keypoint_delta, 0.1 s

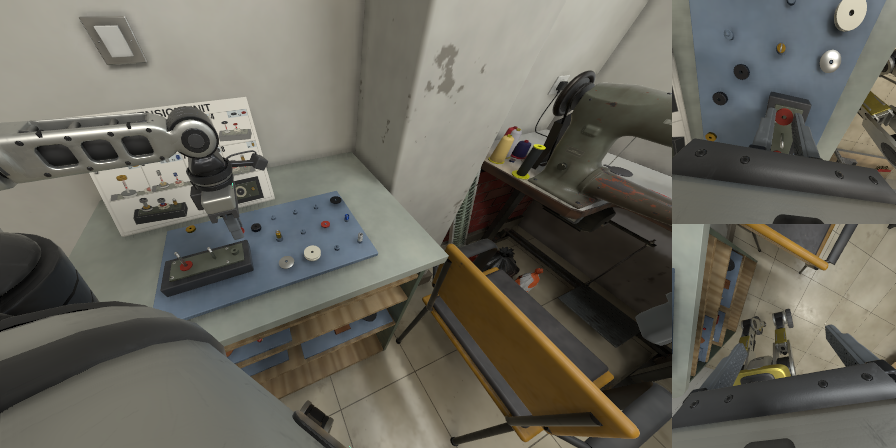R 287 164 33, 0 100 0, 87 0 -50, 110. L -215 349 337, 0 100 0, 37 0 -93, 24. Base. Head 30 45. Camera 460, 0 71 71, 100 0 0

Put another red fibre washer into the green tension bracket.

L464496479495500509505500487 B500500500
